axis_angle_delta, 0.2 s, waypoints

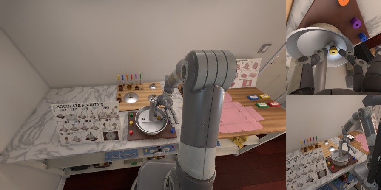R 466 59 115, -32 21 -92, -62 -78 4, 33, tips 0 -29 176, 30 124 157, 0 27 178, -30 124 157. Base. Camera 21 160 782, 70 3 -71, 4 -100 0

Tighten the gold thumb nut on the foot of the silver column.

position: -0.1 -0.1 0.1; rotation: -0.61 -0.22 0.76 0.1; gripper: 3.3; thumb: 0.0 0.0 0.0; index: 0.0 0.0 0.0; middle: 0.0 -0.1 -0.1; ring: 0.0 0.0 0.0
base: 0.0 0.0 0.0
